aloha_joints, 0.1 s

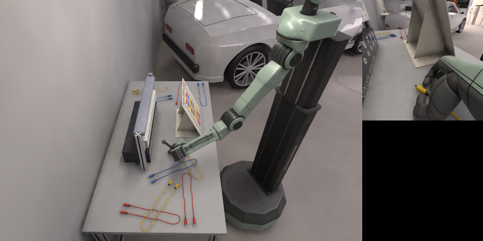R joints -1 32 44 -44 -99 167, 605 -180 820, 27 -50 -82, -88 -47 1, 12, tips 22 34 129, 23 78 130, 8 52 90, -13 48 80. Torso joints 730. Base. Camera 933 742 1977, -28 -67 -68, -92 40 -1
[-0.014, 0.554, 0.760, -0.762, -1.723, 2.911, 0.11, 0.022, 0.034, 0.129, 0.023, 0.078, 0.130, 0.008, 0.052, 0.090, -0.013, 0.048, 0.080, 0.730, 0.000, 0.000, 0.000]

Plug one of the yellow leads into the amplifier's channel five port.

[-0.014, 0.551, 0.756, -0.763, -1.714, 2.923, 0.06, 0.022, 0.038, 0.129, 0.024, 0.075, 0.130, 0.008, 0.053, 0.090, -0.014, 0.048, 0.080, 0.730, 0.000, 0.000, 0.000]
